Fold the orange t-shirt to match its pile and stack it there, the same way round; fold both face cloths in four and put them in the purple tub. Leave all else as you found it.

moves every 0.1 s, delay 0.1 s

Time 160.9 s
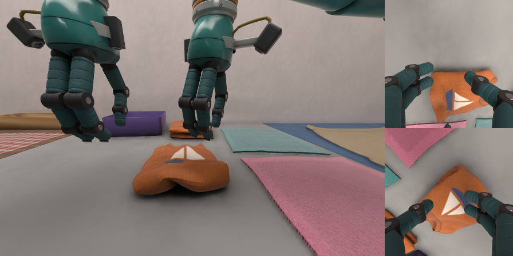C514 R507512305501600508451507413044t500469645i512530647m488530646e582464303 L468512300500600510501490600045t500531646i512470646m488470646e393453290 E500514

R502501492501486499500 L512503498
R502501493500487499500 L510502498
R502502493500487499500 L509502498
R501502493501488499500 L510502498
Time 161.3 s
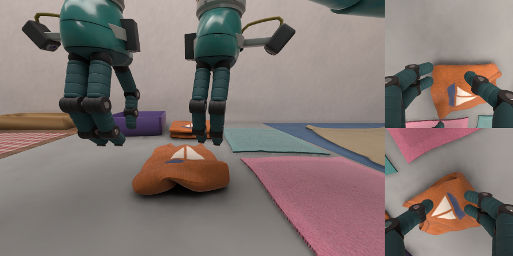C514 R509513302500600509470509405044t500469645i512530647m488530646e583465303 L473513299500600510501490600045t500531646i512470646m488470646e398454294 E500514

R501502494501489499500 L509502498
R501502495501490499500 L508502498
R501503495501491499500 L507502499
R500503495500491499500 L506502499
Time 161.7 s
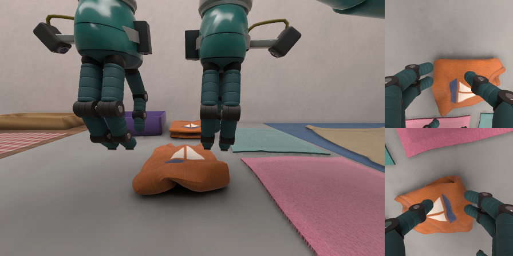C514 R509514299500599511487511401044t500469645i512530647m488530646e583465303 L477514298500600510501490600045t500531646i512470646m488470646e402454297 E500514

R500502496500492499500 L505501499
R500502497500494500500 L505501499
R500501498500497500500
hold
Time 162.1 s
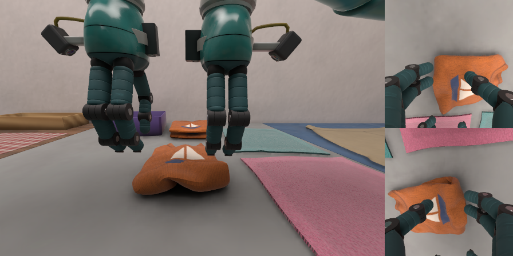C514 R509515298500599511497511401044t500469645i512530647m488530646e583466303 L479514298500600510501490600045t500531646i512470646m488470646e405455298 E500514

hold
hold
R500503499 L501502499501501500500
R500505498501500500500 L501505498
R501508498502499500500 L502508497502500500500
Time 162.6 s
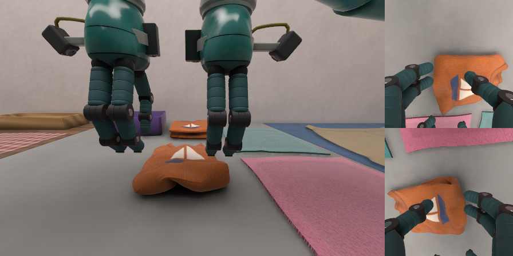C514 R509515298500599511498511401044t500469645i512530647m488530646e583466303 L479515298501599510502490599045t500531646i512470646m488470646e405455298 E500514

R500509498 L502509497
R500511498502500500500 L502511497502500501500
R500512498 L502513497503500501500
R501514498502500500500 L502514498503500500500
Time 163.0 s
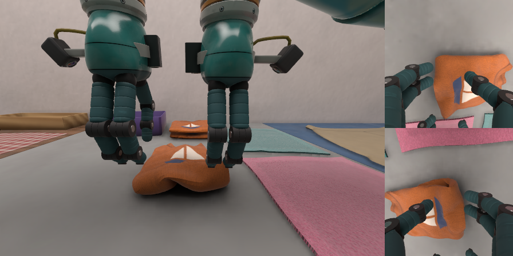C514 R509519297500599514498514401044t500469645i512530647m488530646e583468303 L480519296500599513502487599045t500531646i512470646m488470646e407457299 E500514

R501515499 L502515498502500500500
R500514499e499505500 L501515499
R500513499 L500515500e501506501
R500513500 L500514500
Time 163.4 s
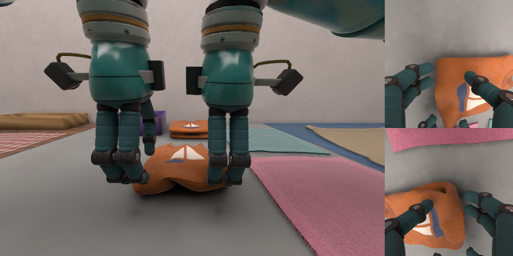C514 R509525296500599516498516401044t500469645i512530647m488530646e583471303 L480525296500599516502484599045t500531646i512470646m488470646e408461301 E500514

R500512500 L501513499
R500510500 L500511500
R500508500 L500508500
L500505500
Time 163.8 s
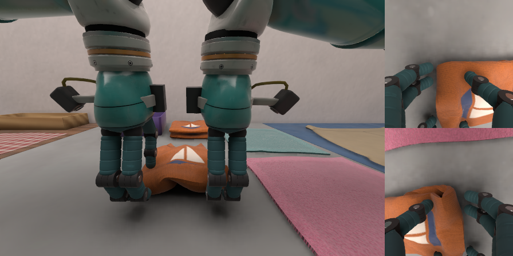C514 R509531296500599516498516401044t500469645i512530647m488530646e583474303 L481531295500599516502484599045t500531646i512470646m488470646e409464301 E500514

hold
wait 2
R500501500
L500501500
R500502500500500499500 L500502501
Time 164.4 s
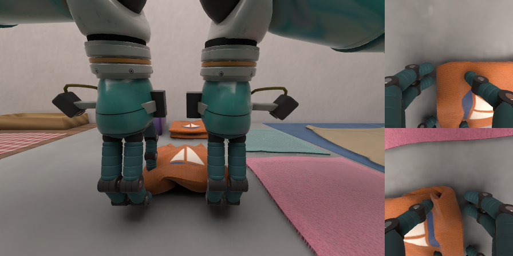C514 R509532296500599516498516401044t500469645i512530647m488530646e583475302 L481532296500599516502484599045t500531646i512470646m488470646e409465301 E500514

L500502501
L500502500
R500501500 L500502500
R500502500 L500502500
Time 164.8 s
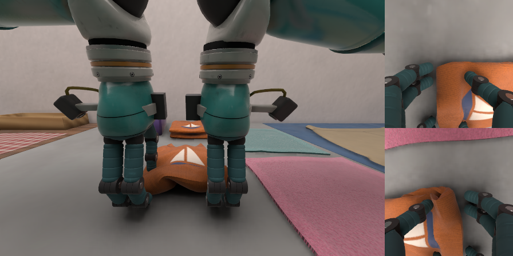C514 R509532296501599516498516401044t500469645i512530647m488530646e583475303 L481533296500599516502484599045t500531646i512470646m488470646e409466301 E500514

R500502501 L500502500
R500502501 L500502500
hold
R500501500
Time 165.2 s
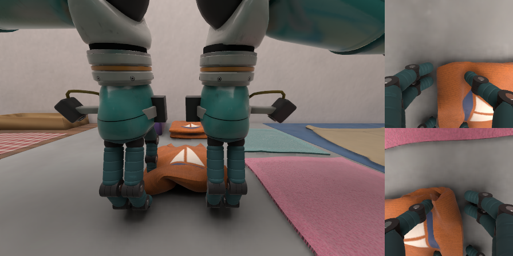C514 R509533296501599516499516401044t500469645i512530646m488530646e583476303 L481534296500599516502484599045t500532646i512470646m488470646e409466301 E500514

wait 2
Ri500501500
Rt500503500i500497500m500497500 Lt500496499i500503500m500503500
R500501501501500500500t500505500i500495500m500495500 L500500502501500500500t500495499i500505500m500504500
R500501502502500500500 L500500503502500499500t500495500m500504500
R500501502502500500500t500505500i500495500m500495500 L500501502503500499500t500496500i500505500m500504500
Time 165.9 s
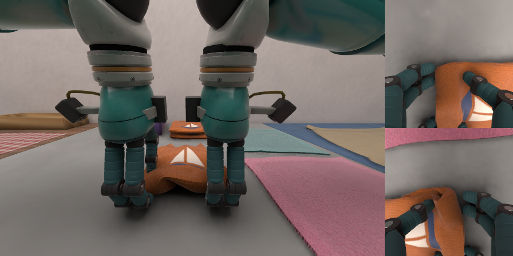C514 R509533296500599517498517401038t500472645i512527646m488527646e583476303 L481534296500599517502483599038t500528645i512473646m488472646e409466301 E500514

R500501502502500500500t500505500i500496500m500496500 L500501502503500500500t500496500i500505500m500504500
R500501503503500500500t500505500i500496500m500496500 L500501502502500500500t500496500m500504500
R500501503503500500500t500505500i500496500m500496500 L500502503502500500500t500496500i500505500m500504500
R500501502502500500500t500505500i500496500m500496500 L500501503502500500500t500496500i500505500m500504500
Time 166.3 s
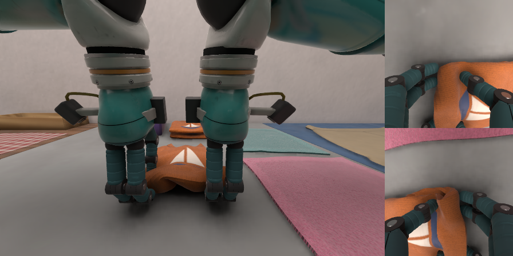C514 R509533298500598521499521402028t500477645i512522646m488522646e582476303 L481534297501598521502479598029t500524645i512478646m488477646e409467301 E500514

R501501502502500500500t500505500i500496500m500496500 L500501503502500500500t500496500m500504500
R501501503502500500500t500505500i500496500m500496500 L500501503502500500500t500496500i500504500m500504500
R500501503502500500500t500505500i500496500m500496500 L500501502502500500500t500496500i500505500m500504500
R500501502502500500500t500505500i500496500m500496500 L500502502502500500500t500496500m500504500
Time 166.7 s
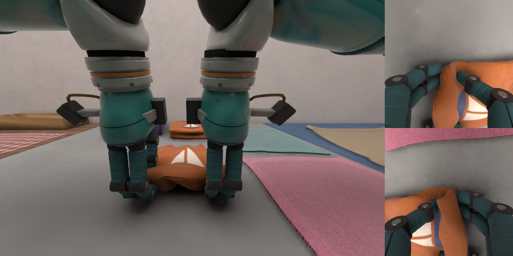C514 R509533299500597524498524403019t500482646i512518646m488518646e582475303 L481534298501597524502476597020t500519645i512483646m488481646e409467301 E500514

R500501502503500500500t500505500i500496500m500496500 L500501502503500500500t500496500i500505500m500504500
R500502502t500506499i500496500m500496500 L500501502t500496500i500505500m500504500
R500501502502500500500t500506499i500496500m500496500 L500502503502500500500t500495500i500505500m500504500
R500501503502500500500t500506499i500495500m500495500 L500501503502500500500t500495500i500505500m500504500
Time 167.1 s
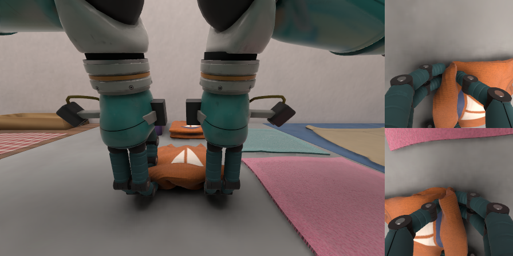C514 R509533300500596527498527404011t500486646i512514647m488514647e582475303 L481534299501596527502473596012t500516646i512488647m488485646e409467301 E500514

R500502503502500500500t500501500i500495500m500495500 L499501503502500500500t500495500i500506500m500504501
Rt500499500i500494500m500494500 Lt500499499i500506499m500505500
Ri500494499m500494499 L500502501501499500500t500500499i500507499m500506500
R501501502i500493499m500493499 L500502501i500508499m500506499
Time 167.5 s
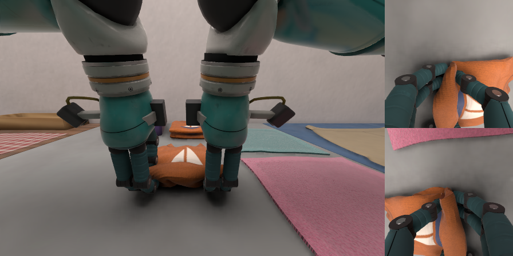C514 R509533300500596529499529404009t500485646i512510647m488511647e582475303 L481534300501595530502470595009t500515646i512491648m488487647e409467302 E500514

Ri500493499m500493499 L500501501500500500500m500506499
Rt500503499 Lt500498499i500507498m500506499
R500502501i500494499m500493499 L500501501i500506498m500506499
Ri500494499m500493499 Lt500498499m500507499
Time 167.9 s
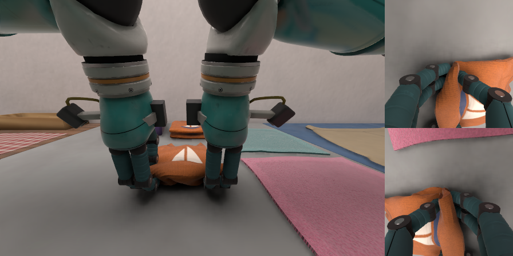C514 R509533300500596529499529404007t500483647i512506647m488508648e582475303 L481534300501595530502470595009t500518646i512495648m488491647e409467302 E500514

Ri500498499m500497499 Lm500507499
Rt500515494i500490495m500490495 Lm500507499
Rt500526488i500482491m500482490 Lt500493498i500505498m500505498
Rt500533482i500476487m500476486 Lt500482492i500514493m500513493
Lt500472486i500522488m500521488
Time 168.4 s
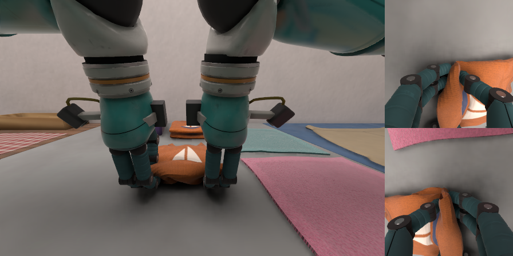C514 R509533301500596530499530404004t500484646i512504647m488506647e582475303 L481534300501595530502470595008t500520646i512496648m488494648e409467302 E500514

R501498501 L499497501t500469483i500524485m500523486
R501492501 L499492501i500524486m500522487
R500487501 L499487501t500470484
R500484502 L499483502
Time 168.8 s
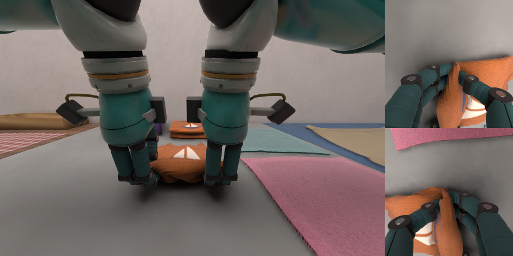C514 R509532301500596529499529404003t500485646i512504647m488505647e582474303 L481533301501595530502470595004t500517645i512497647m488496646e409466301 E500514

R500481503 L499481504
R500479504 L499479504499500500500
R500477505 L499477505
R501476506 L499476506
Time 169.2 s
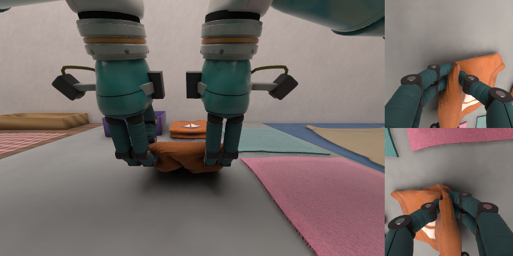C514 R509524302500596529499529404002t500485646i512504647m488505647e582469303 L480524302501596529502471596004t500517645i512497647m488496646e407461300 E500514

R501475508 L499475508499500500500
R500475510499501500500 L499474510e498481495
R501474512498501500500 L499474512498500501500
R502474514498500500500 L499473514498500500500
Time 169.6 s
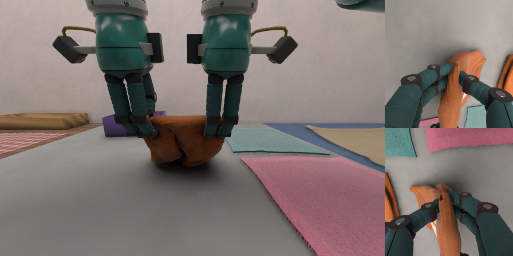C514 R510513305500596529498529404002t500485646i512504647m488505647e583462303 L480513305501596528502472596004t500517645i512497647m488496646e406454298 E500514

R501474516i500477486 L499473515498500500500
R500475517499500500500 L499474516498500500500
R501476516498500500500 L499475516498500500500
R502476515498500500500e502481496 L499476515
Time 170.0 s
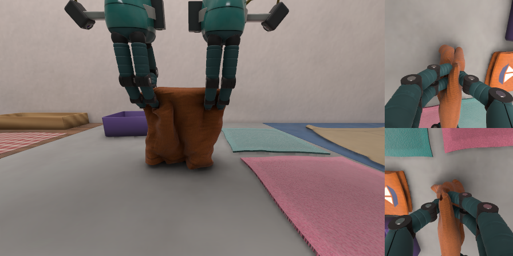C514 R510501312500597526498526403002t500485646i512504647m488505647e584457302 L479501312501597525502475597004t500517645i512497647m488496646e405448297 E500514

R502477515498500500500e502477495 L499477514499500500500
R502478515e501481496 L499478514498500500500
R502481514499500500500e499488497 L500480514498500500500e502495500
R501482513499500500500 L500482513e504494500
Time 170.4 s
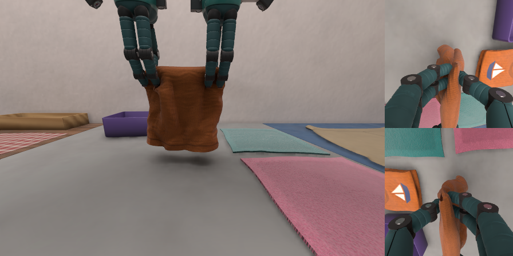C514 R511492318500597523498523403002t500485646i512504647m488505647e584449300 L479493318501597523502477597004t500517645i512497647m488496646e406444296 E500514

R502484512499500500500 L500484512499500500500
R501484511499500500500 L500484511499500500500
R501489509 L500489509
R501491508499500500500e498492498 L500490508499499500500
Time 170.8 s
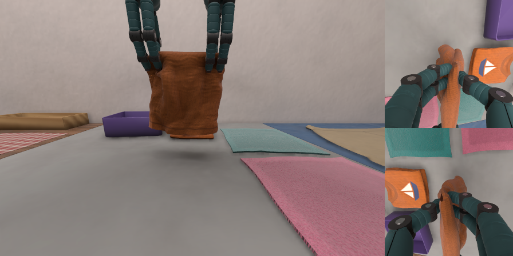C514 R511484324500598521498521402002t500485646i512504647m488505647e583445299 L479484324501598520502480598004t500517645i512497647m488496646e408442296 E500514

R501494505e500491497 L500493505
Rt500530483e500497499
hold
R501501500 L499501500
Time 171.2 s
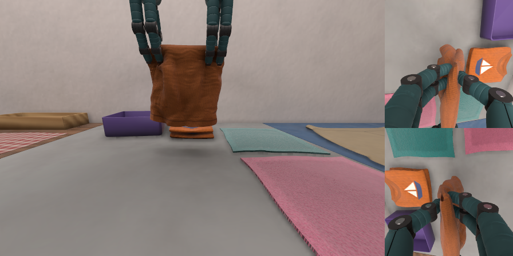C514 R511480326500598520498520402002t500485646i512504647m488505647e583442299 L479480326500598520501480598004t500517645i512497647m488496646e410441297 E500514

hold
hold
hold
hold
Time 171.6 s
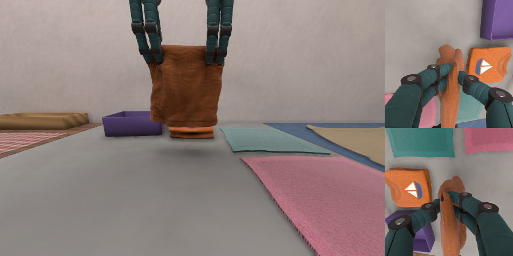C514 R511481326500598520498520402002t500485646i512504647m488505647e583443299 L479480326500598520501480598004t500517645i512497647m488496646e410441297 E500514

hold
hold
hold
hold
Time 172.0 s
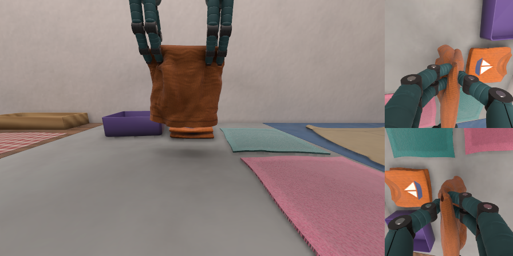C514 R511481326500598520498520402002t500485646i512504647m488505647e583443299 L479480326500598520501480598004t500517645i512497647m488496646e410441297 E500514

hold
hold
hold
hold
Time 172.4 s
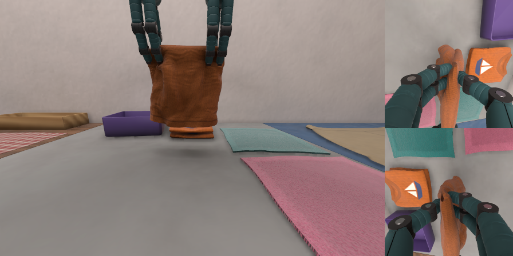C514 R511481326500598520498520402002t500485646i512504647m488505647e583443299 L479480326500598520501480598004t500517645i512497647m488496646e410441297 E500514

hold
hold
hold
hold
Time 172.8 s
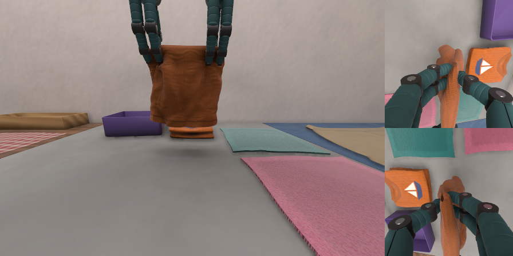C514 R511481326500598520498520402002t500485646i512504647m488505647e583443299 L479480326500598520501480598004t500517645i512497647m488496646e410441297 E500514

hold
hold
hold
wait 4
R501499506501500500500 L501499505501500500500
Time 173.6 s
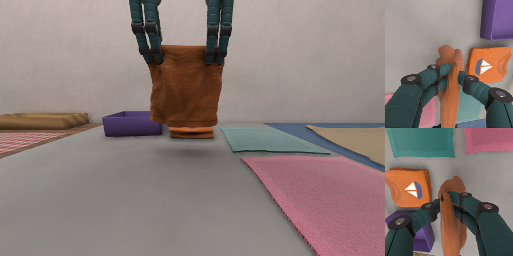C514 R511481326500598520498520402002t500485646i512504647m488505647e583443299 L479480326500598520501480598004t500517645i512497647m488496646e410441297 E500514

R502498511502500500500 L502499511
R502498515502500500500 L502498515502500500500
R502498517502500500500 L502498517503499500500
R503498520503500500500 L503498519503499500500
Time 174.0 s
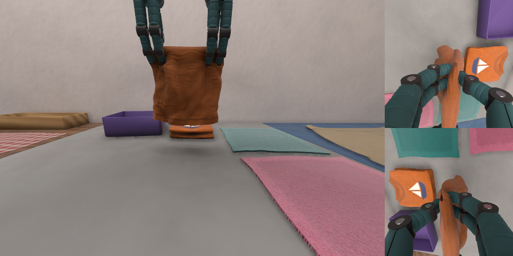C514 R512480330500598522498522402002t500485646i512504647m488505647e582443299 L480480330500598521501479598004t500517645i512497647m488496646e411441297 E500514

R503498522504499500500 L503498521503500500500
R503498523504499500500 L503497523504500500500
R503497525504500500500 L503497525504499500500
R503497527504500500500i500477487 L503498526504499500500
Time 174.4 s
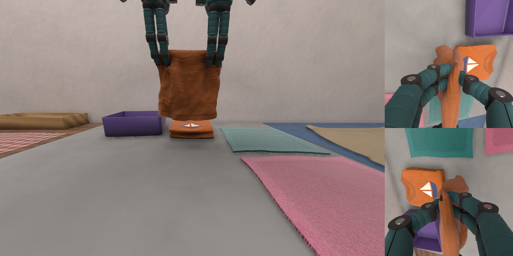C514 R513479339500597526499526403002t500485646i512504647m488505647e581443300 L481479339500597526501474597004t500517645i512497647m488496646e415441299 E500514

R503497528505499500500 L503498528505499500500
R502498529505499500500e495499501 L502499529505499500500
R501499530505499500500e493497501 L501499530506500500500
R500500531506500500500e492500502 L501500530506500500500
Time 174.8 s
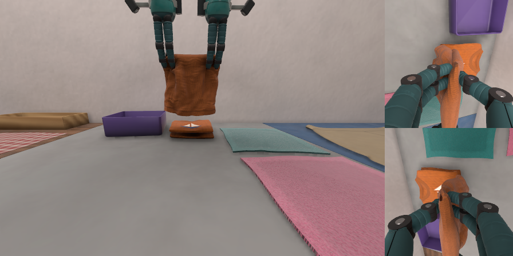C514 R514478352500595532500532405002t500485646i512504647m488505647e579444300 L483478352499595532500468595004t500517645i512497647m488496646e420442301 E500514

R501500531507500500500 L500501531507500500500
R501501531508500500500 L500501531508500500500
R501501532508500500500 L499501531508500500500m500521488
R500501531508500500500 L500501531507500500500
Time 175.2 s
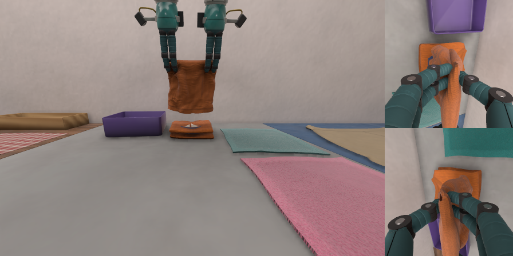C514 R514478366500591541500541409002t500485646i512504647m488505647e575445301 L483478366499591541500459591004t500517645i512497647m488496646e424443302 E500514

R500501531508500500500 L499502531507500499500
R500501530508500500500 L499502530508500499500
R500502529507500500500 L499502529508499500500
R500502528507500500500 L500502527507499500500
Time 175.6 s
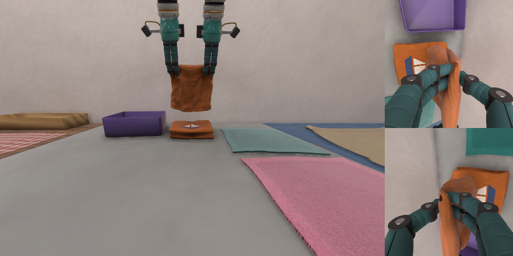C514 R514479380500586550501550414002t500485646i512504647m488505647e570447303 L483479380500587550500450587003t500517645i512498647m488496646e428445304 E500514

R500503527507500500500 L500502526507500500500
R500504525506500500500 L499504525506500500500
R500506523506500501500 L499506524505500500500
R500508521505500501500 L500508521505500500500
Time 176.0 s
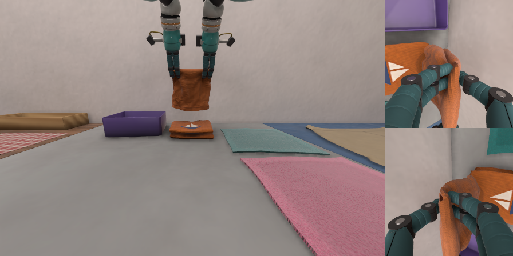C514 R514480392500581558501558419002t500485646i512504647m488505646e564449304 L483480391499582558500442582003t500517645i512498646m488496646e433448305 E500514

R500508520505500500500 L499509519505500500500
R499508517504500500500 L499509518504500500500
R499508515504500500500 L499508516504500499500
R501507514503500500500 L500507513504500500500
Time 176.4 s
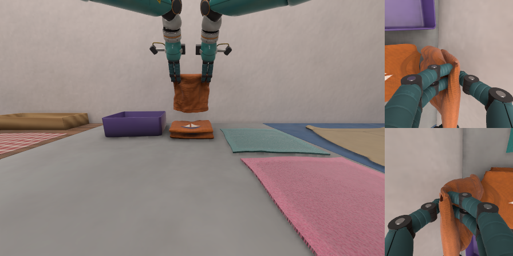C514 R514484401499578563501563422002t500485646i512504647m488505646e559453305 L482484400499578563500437578003t500518645i512498646m488496646e438451306 E500514

R500506511503500500500 L499506511503500500500
R500503506 L500504506
hold
hold
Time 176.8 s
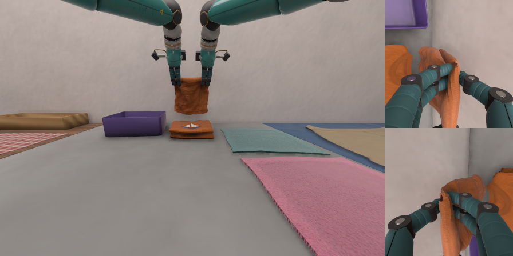C514 R514486405500575566500566425002t500485646i512504647m488505646e556455306 L482486405499575566500434575003t500518645i512498646m488497646e441453306 E500514

hold
hold
hold
hold
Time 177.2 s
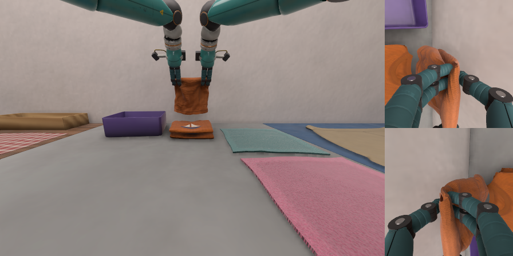C514 R514486405500575566500566425002t500485646i512504647m488505646e556455306 L483486405499575566500434575003t500518645i512498646m488497646e441453307 E500514

hold
hold
hold
hold
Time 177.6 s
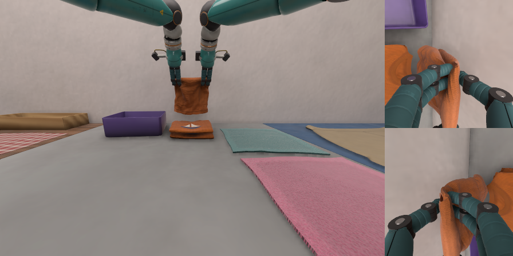C514 R514486405500575566500566425002t500485646i512504647m488505646e556455306 L483486405499575566500434575003t500518645i512498646m488497646e441453307 E500514

hold
hold
hold
hold
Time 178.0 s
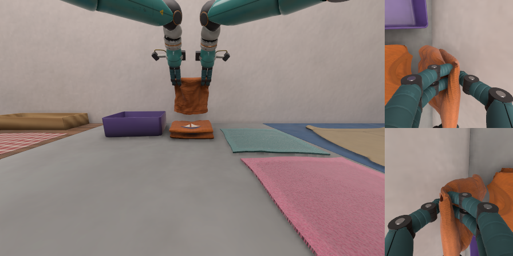C514 R514486405500575566500566425002t500485646i512504647m488505646e556455306 L483486405499575566500434575003t500518645i512498646m488497646e441453307 E500514

hold
hold
hold
hold
